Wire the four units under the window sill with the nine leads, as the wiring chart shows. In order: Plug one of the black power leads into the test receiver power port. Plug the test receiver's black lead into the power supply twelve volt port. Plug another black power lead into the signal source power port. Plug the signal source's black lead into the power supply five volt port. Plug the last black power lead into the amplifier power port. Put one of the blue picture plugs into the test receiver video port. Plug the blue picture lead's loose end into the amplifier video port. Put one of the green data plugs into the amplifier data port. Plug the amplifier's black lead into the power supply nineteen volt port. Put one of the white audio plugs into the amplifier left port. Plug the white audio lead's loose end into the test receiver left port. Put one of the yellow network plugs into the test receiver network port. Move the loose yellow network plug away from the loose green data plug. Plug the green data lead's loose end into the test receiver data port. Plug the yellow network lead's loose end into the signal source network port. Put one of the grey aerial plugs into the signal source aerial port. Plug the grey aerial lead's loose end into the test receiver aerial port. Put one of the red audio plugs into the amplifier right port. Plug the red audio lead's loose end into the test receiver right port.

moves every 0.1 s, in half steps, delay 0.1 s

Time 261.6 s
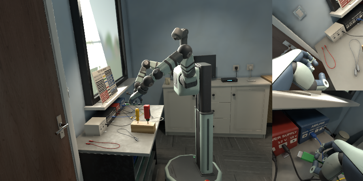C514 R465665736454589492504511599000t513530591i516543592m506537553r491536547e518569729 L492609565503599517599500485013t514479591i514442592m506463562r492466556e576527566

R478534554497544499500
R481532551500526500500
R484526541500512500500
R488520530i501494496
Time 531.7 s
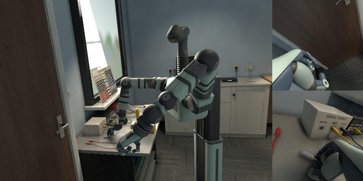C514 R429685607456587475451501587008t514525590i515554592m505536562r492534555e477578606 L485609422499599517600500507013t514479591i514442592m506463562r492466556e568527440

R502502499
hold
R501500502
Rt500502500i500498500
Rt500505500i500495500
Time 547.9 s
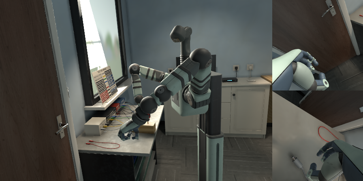C514 R481674592500596527414514450012t514522591i515557592m505536563r492534555e492559615 L485609449500599517600500498013t514479591i514442592m506463562r492466556e568527460

R526532500517494510500
R520528501512494508500
R512520502509496505500
R506520504506498504500
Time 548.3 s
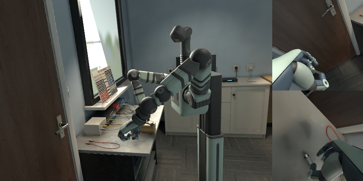C514 R485680592493593537416514448012t514522591i515557592m505536563r492534555e490567602 L485609448500598517600500498013t514479591i514442592m506463562r492466556e568527460

R505520502503500503500
R505518502505500502500
R504518500505500502500
hold
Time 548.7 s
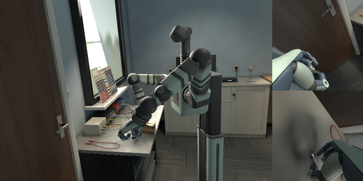C514 R486684592491591540415514448012t514522591i515557592m505536563r492534555e490571598 L484609449500599517600500498013t514479591i514442592m506463562r492466556e568527460

hold
R501500504
Rt500504500i500496500
Rt500505500i500495500
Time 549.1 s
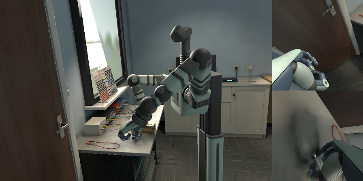C514 R486685593491591540415514449011t514522591i515556592m505536563r492534555e490573597 L485609449500599517600500498013t514479591i514442592m506463562r492466556e568527460

Ri500495500
Rt500503500i500495500
Ri501495500
Rt500502500i501495500
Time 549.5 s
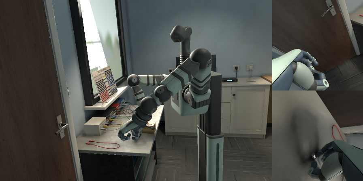C514 R486685593491591540415514449004t514527591i515550592m505536563r492534555e490573597 L485609449500599517600500498013t514479591i514442592m506463562r492466556e568527460

Rt500499499i500498499
Rt500502498i500497497m500500498r500500498
Rt501504497i501496496m500500497
Rr500500497
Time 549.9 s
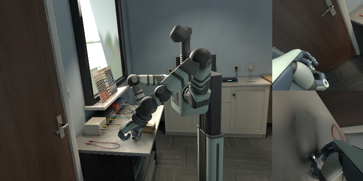C514 R486685593491591540415514449004t514526590i515549591m505536561r492534554e490573597 L485609449500599517600500498013t514479591i514442592m506463562r492466556e568527460

Rt501506498i501495498m500500497
Rm500500497r500500498
Rr500500498
Rt500505498m500500497r500500498
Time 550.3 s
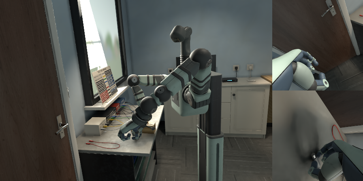C514 R486685593491591540415514449003t515527590i515549592m505536558r492534552e490573597 L485609449500599517600500498013t514479591i514442592m506463562r492466556e568527460

hold
Ri501494497m500500497r500500498
hold
hold
R505498485494514500500m500501499r500501498
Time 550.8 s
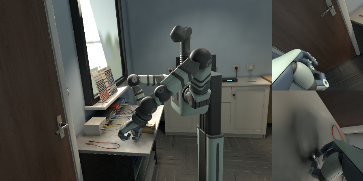C514 R486685593491591540415514449003t515527590i515549592m505536554r492534549e490573597 L485609449500599517600500498013t514479591i514442592m506463562r492466556e568527460

R505496470486528501500
R502494462483536500500
R499496460483538500500
R491498456481540501500m500501499r500501499
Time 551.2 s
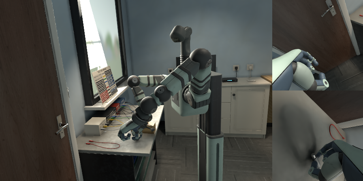C514 R486684587497594533407510463004t515527590i515549592m505537553r492535547e490574593 L485609449500599517600500498013t514479591i514442592m506463562r492466556e568527460

R480498454479540502500
R471498455478536504500
R470498458478534504500
R471500464480528504500e497510508
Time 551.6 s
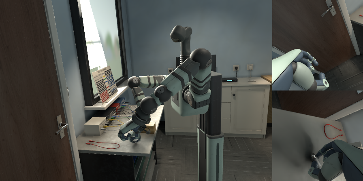C514 R481684575503599516400504494004t515527590i515549592m505538552r492536547e491576590 L485609449500599517600500498013t514479591i514442592m506463562r492466556e568527460

R471500471484522504500e496514510
R471500477484516504500e496508512
R470500480484512504500
R468500480485510506500
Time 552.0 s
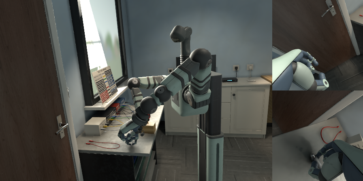C514 R474684568502600503400502510004t515527590i515549592m505538552r492536546e490578593 L485609449500598517600500498013t514479591i514442592m506463562r492466556e568527460

R470500480484510504500
R473500481484510504500
R474500484487510505500t501504499i501496498
R486500493493506503500t500501500i500499500
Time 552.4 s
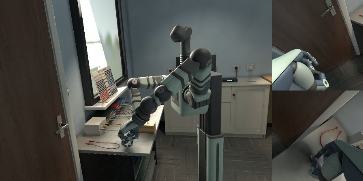C514 R468685563499600493401500516004t515527590i515549591m505538552r492536546e490579594 L485609449500599517600500498013t514479591i514442592m506463562r492466556e568527460

R496498500t500499500i500501500
R501498502
Rt500499500i500501500
Rt500498500i500501500
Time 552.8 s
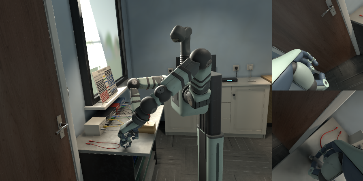C514 R466685562498599490402500519005t515526590i515550592m505538552r492536546e490580594 L485609449500599517600500498013t514479591i514442592m506463562r492466556e568527460

Rt500496500i500503500
Rt500495500i499506500m500499503r500499503
Rt500497501i499506500m500500505r500498505
Rt500500501m500500505r500498507
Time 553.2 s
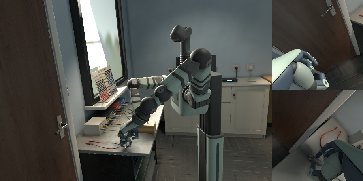C514 R466685562498599490402499519010t514522590i515553592m505538553r492536547e490580594 L485609449500599517600500498013t514479591i514442592m506463562r492466556e568527460

Rt500501500m500500505
Rm500499504r500500504
Rm500499504
hold
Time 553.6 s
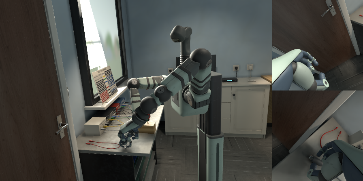C514 R466685562498599490402500519012t514522590i514557592m505537560r492534554e490580594 L485609449500599517600500498013t514479591i514442592m506463562r492466556e568527460

R501498504496498500500
R503498512484496502500m500500501
R504496522472494505500
R506494526464492506500
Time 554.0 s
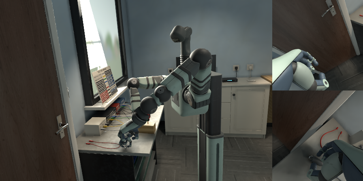C514 R466685563497598482401500517012t514522590i514557592m505537562r492534555e488578602 L485609448500598517600500498013t514479591i514442592m506463562r492466556e568527460

R506494526461492505500
R506492526463494504500
R504492522465494505500
R501494513478496504500
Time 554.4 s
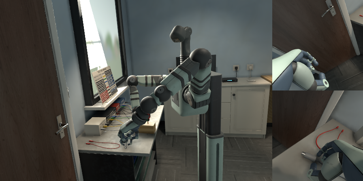C514 R467684567495591458401500512012t514522590i514557592m505537562r492534555e488577614 L485609449500599517600500498013t514479591i514442592m506463562r492466556e568527460

hold
hold
hold
hold
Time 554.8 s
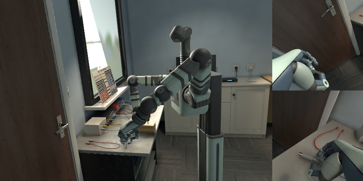C514 R467683568494586450401499510012t514522590i514557592m505537562r492534555e488578617 L485609449500599517600500498013t514479591i514442592m506463562r492466556e568527460

hold
Re499496487
Re499490466
Re500482446
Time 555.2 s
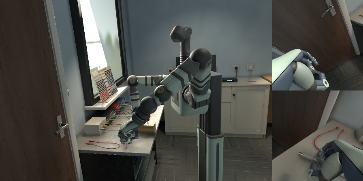C514 R467683568495586450401500510012t514522590i514557592m505537562r492534555e488577613 L485609449500599517600500498013t514479591i514442592m506463562r492466556e568527460

R503498501e503486438
Re506486435
Re507492443
hold
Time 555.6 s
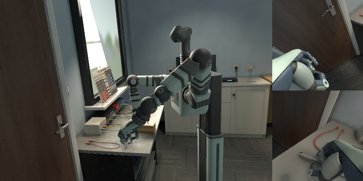C514 R467683568495586450400500510012t514522590i514557592m505537562r492534555e489575603 L485609449500599517600500498013t514479591i514442592m506463562r492466556e568527460

hold
hold
hold
hold
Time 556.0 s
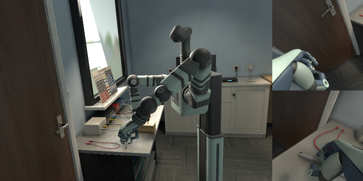C514 R467683568494586450401499510012t514522590i514557592m505537562r492534555e489574599 L485609449500599517600500498013t514479591i514442592m506463562r492466556e568527460

R497504499500492500500t500502500i500498500
R495510498500482500500i500497499m500500499
R495512498500480500500t500501500i500499500m499500500
R497510497499482498500t500501500i500498500m499500500
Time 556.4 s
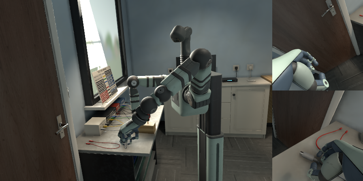C514 R466684567499587450400499502010t514524590i514555591m505537562r492534555e489576599 L485609449500598517600500498013t514479591i514442592m506463562r492466556e568527460

R497506499499488498500t500503499i500496499m500500499r500500499
Rt500499500i500499500m501500500r500500501
Rt500499500i500501500
Rt500499501m500500501r500500501
Rt500501500i500498500
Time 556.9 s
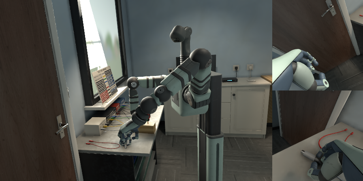C514 R466686567503586450400501495009t514524590i515554592m506537562r492534556e489578598 L485609449500599517600500498013t514479591i514442592m506463562r492466556e568527460

Rt500504500i500495500
R501500504t500505500
Ri501495500
Ri501495500
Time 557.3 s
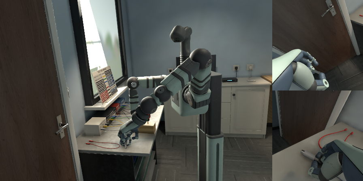C514 R466686567503586450400501495003t514528590i515550592m505536562r492534556e489578598 L485609449500599517600500498013t514479591i514442592m506463562r492466556e568527460

Ri501495500
Rt500502500i500495500
Rt500501500i499500500
Rt500501499i500498499r500500499
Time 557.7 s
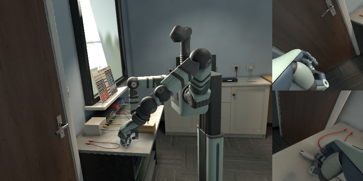C514 R466686567503586450400501495000t514529591i516546592m505536562r492534556e489578598 L485609449500599517600500498013t514479591i514442592m506463562r492466556e568527460

Rt501504498i501495497m500500497r500500497
hold
Rt501504498
Rm500500497r500500498
